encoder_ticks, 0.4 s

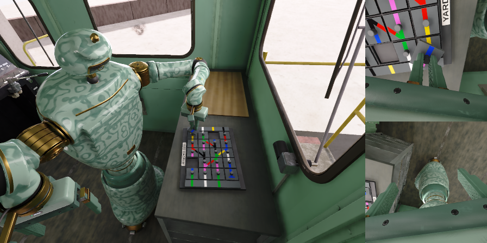R joints 152 74 -106 122 -115 141 -144, 363 -340 251, 0 1 -100, -64 -77 0, 110. L joints 96 51 -78 126 132 -121 30, 419 197 79, 0 0 -100, -100 -6 0, 11. Torso joints 238. Base. Camera 667 -315 662, -38 62 -69, 88 48 -5
3780,2887,843,3432,739,3653,413,110,3135,2624,1162,3481,3553,667,2389,11,238,0,0,2048

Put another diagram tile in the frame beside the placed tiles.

3774,2889,843,3434,740,3646,417,110,3173,2415,1107,3319,3518,708,2627,0,241,0,0,2048
